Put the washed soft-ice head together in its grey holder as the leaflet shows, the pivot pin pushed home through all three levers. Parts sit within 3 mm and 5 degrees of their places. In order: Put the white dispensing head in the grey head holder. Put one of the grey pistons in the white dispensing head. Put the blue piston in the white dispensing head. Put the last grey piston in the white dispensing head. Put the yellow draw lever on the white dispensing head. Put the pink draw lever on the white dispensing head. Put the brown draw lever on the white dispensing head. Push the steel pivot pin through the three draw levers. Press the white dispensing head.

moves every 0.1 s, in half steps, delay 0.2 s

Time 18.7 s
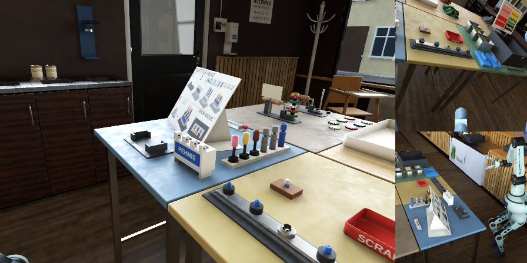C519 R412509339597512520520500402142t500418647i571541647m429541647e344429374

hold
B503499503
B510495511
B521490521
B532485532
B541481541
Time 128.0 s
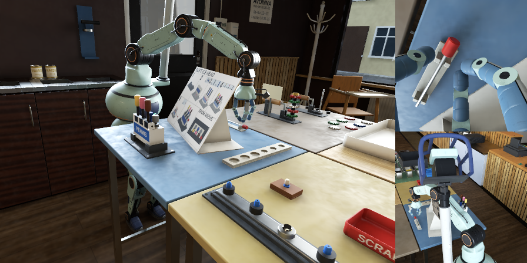C519 R553579525499600500421499439023t500459646i507504647m493504647e488484571

R505530498
R504530500498500499500
R504528502
R504520502
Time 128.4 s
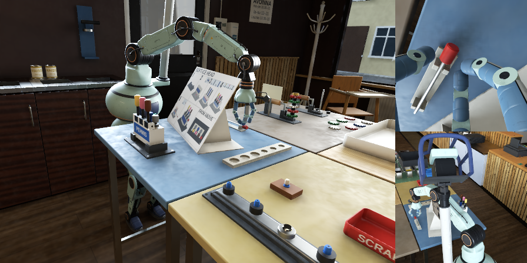C519 R554583524500600500420500440023t500459646i507504647m493504647e488486570

hold
R500502500
hold
hold
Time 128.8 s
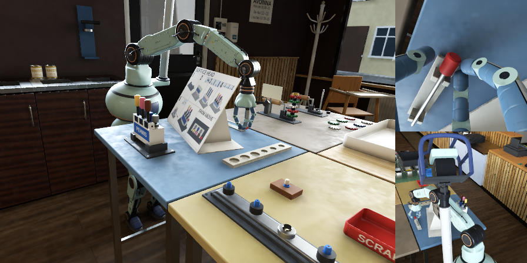C519 R555587525500600500420500439023t500459646i507504647m493504647e490489570

Rt500505500i496498500m504498500
hold
Rt500505500
Rt500505500
Rt500505500
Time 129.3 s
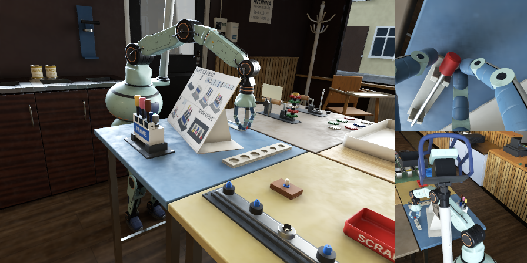C519 R555587525500600500421500439018t500464646i507503648m493503648e489489570

Rt500505500
Rt500505500
Rt500505500
Rt500505500
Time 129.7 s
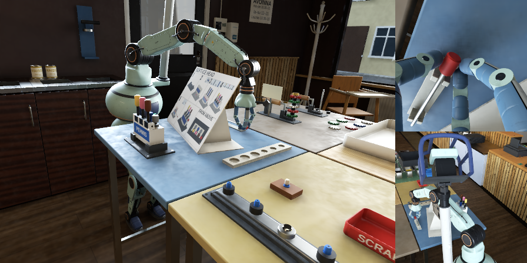C519 R555587525500600500421500439014t500469646i507503648m493503648e489489570

Rt500504498i490495494m510495494
Rt500513495i479489486m520489486
Rt500521490i471484475m529484476
Rt500523490i469484474m530484474
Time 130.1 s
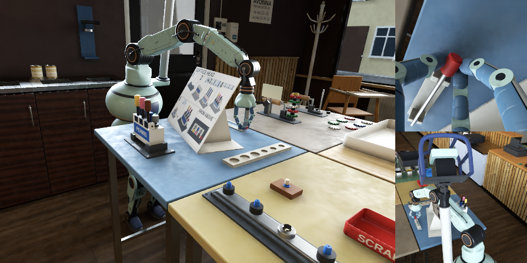C519 R555587525500600500421500439011t500472646i506502648m494502648e489489570

Ri469484474m531484474
Rt500522490
Ri470484474
R500498500
R500488500
R500478500
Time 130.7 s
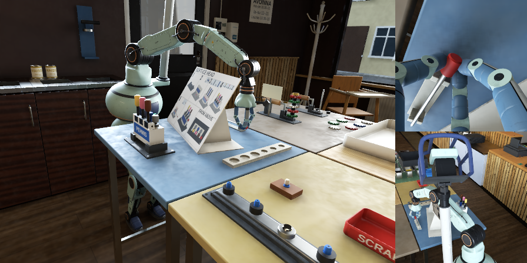C519 R555587525500600500421500439008t500474646i505501647m495501647e489489570

R500472500
R500470500
R499480502
hold
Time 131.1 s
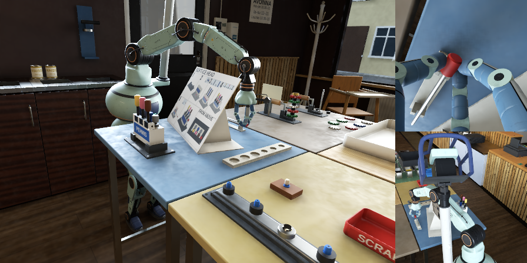C519 R555583525500600499421500439008t500474646i505501647m495501647e489487571

hold
hold
R500480500
R497456501
